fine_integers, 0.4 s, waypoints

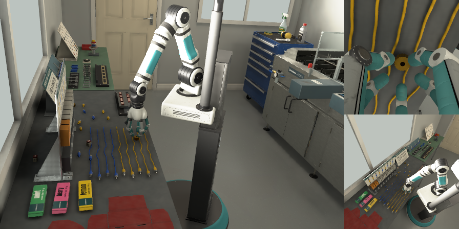R 266 298 47, 0 0 -100, -98 18 0, 42, tips 0 -30 146, 27 -9 146, 17 23 146, -17 23 146, -27 -8 146. Base. Camera -221 1751 883, 19 -89 -42, -97 -24 8
26650,29825,4711,20154,-24052,-33,4194,0,-2976,14614,2680,-880,14598,1678,2311,14615,-1698,2300,14607,-2695,-840,14621,0,0,0

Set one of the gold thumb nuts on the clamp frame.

26592,29588,2964,20152,-24055,-37,3041,0,-2210,14638,2005,-654,14626,1322,1792,14650,-1247,1721,14634,-2362,-765,14640,-4,17,-1
